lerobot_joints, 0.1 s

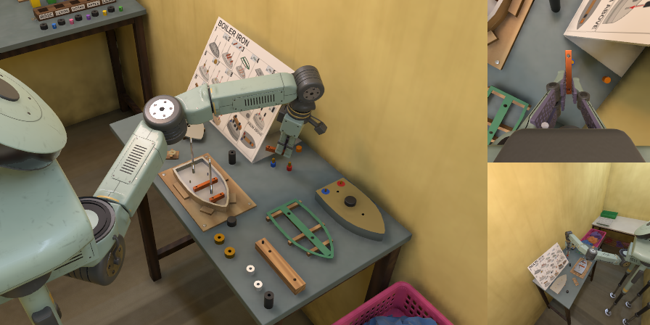R joints -40 108 91 65 83 105 34, 833 125 91, -6 21 -97, 84 54 7, 10. Torso joints 604. Base. Camera 122 -726 1023, 41 62 -67, 83 -55 0
{"j1.pos": -40.2, "j2.pos": 107.7, "j3.pos": 91.3, "j4.pos": 64.9, "j5.pos": 83.4, "j6.pos": 104.5, "j7.pos": 33.5, "grip.pos": 8, "t1.pos": 603.6, "forward.pos": 0.0, "left.pos": 0.0, "turn_left.pos": 0.0}

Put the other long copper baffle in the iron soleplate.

{"j1.pos": -49.1, "j2.pos": 110.0, "j3.pos": 89.8, "j4.pos": 74.4, "j5.pos": 77.5, "j6.pos": 106.3, "j7.pos": 19.2, "grip.pos": 6, "t1.pos": 604.7, "forward.pos": 0.0, "left.pos": 0.2, "turn_left.pos": 0.0}
